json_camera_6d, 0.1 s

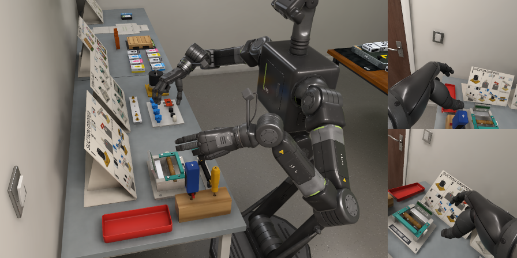R -102 -109 1401, -17 96 24, -83 -1 -55, 76, tips 15 0 124, 24 90 126, 6 94 125, -10 40 66, -22 39 60. L 0 35 1002, -52 14 84, 83 -18 53, 82, tips 15 1 124, 24 -95 126, 6 -95 125, -10 -40 66, -21 -39 60. Base. Camera 964, 2 -83 -55
{"right": {"position": [-0.102, -0.109, 1.401], "rotation": [0.527, 0.291, -0.799, -0.833, -0.009, -0.553], "gripper": 0.076, "thumb": [0.015, 0.000, 0.124], "index": [0.024, 0.090, 0.126], "middle": [0.006, 0.094, 0.125], "ring": [-0.010, 0.040, 0.066], "little": [-0.022, 0.039, 0.060]}, "left": {"position": [0.000, 0.035, 1.002], "rotation": [-0.227, -0.973, 0.027, 0.826, -0.178, 0.534], "gripper": 0.082, "thumb": [0.015, 0.001, 0.124], "index": [0.024, -0.095, 0.126], "middle": [0.006, -0.095, 0.125], "ring": [-0.010, -0.040, 0.066], "little": [-0.021, -0.039, 0.060]}, "base": [0.000, 0.000, 0.000]}

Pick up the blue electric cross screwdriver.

{"right": {"position": [-0.090, -0.083, 1.365], "rotation": [0.658, 0.284, -0.697, -0.742, 0.088, -0.665], "gripper": 0.065, "thumb": [0.015, 0.005, 0.124], "index": [0.024, 0.086, 0.126], "middle": [0.006, 0.089, 0.125], "ring": [-0.010, 0.040, 0.066], "little": [-0.021, 0.039, 0.060]}, "left": {"position": [0.010, 0.081, 0.999], "rotation": [-0.199, -0.965, 0.171, 0.879, -0.099, 0.466], "gripper": 0.071, "thumb": [0.015, -0.008, 0.125], "index": [0.023, -0.090, 0.126], "middle": [0.006, -0.091, 0.125], "ring": [-0.010, -0.040, 0.065], "little": [-0.021, -0.039, 0.060]}, "base": [0.000, 0.000, 0.000]}
